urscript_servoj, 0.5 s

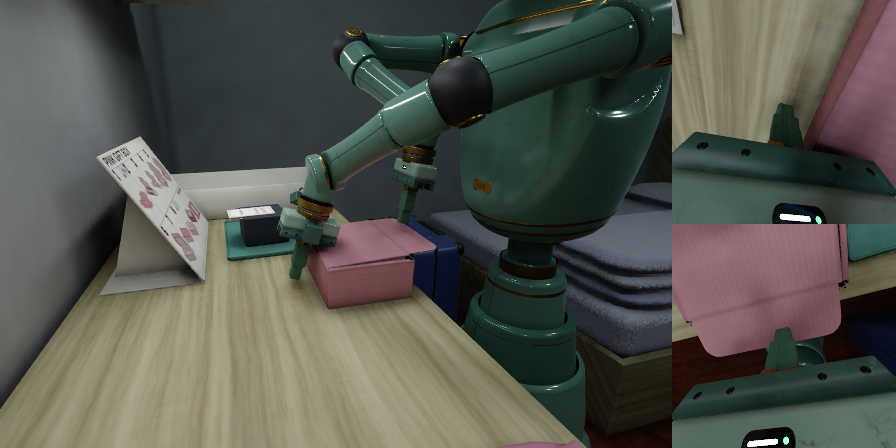R joints 101 6 -123 122 87 -77 145, 321 -23 110, 20 0 -98, -2 -100 0, 0. L joints 81 0 -115 58 88 -63 0, 565 5 25, 31 -1 -95, -95 0 -31, 0. Torso joints 371. Base. Camera 673 726 355, -25 -92 -30, -96 26 -1
servoj([1.7652, 0.1126, -2.1500, 2.1277, 1.5252, -1.3467, 2.5358]) # right
rq_move(255) # right
servoj([1.4168, -0.0033, -2.0131, 1.0181, 1.5282, -1.0964, -0.0085]) # left
rq_move(255) # left
set_torso([0.371])
set_base([0.000, 0.000, 0.0000])

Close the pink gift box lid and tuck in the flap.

servoj([1.5912, 0.0900, -2.2234, 2.0080, 1.3582, -1.3254, 2.5372]) # right
servoj([1.4118, -0.0057, -2.0239, 1.0211, 1.4999, -1.0832, 0.0118]) # left
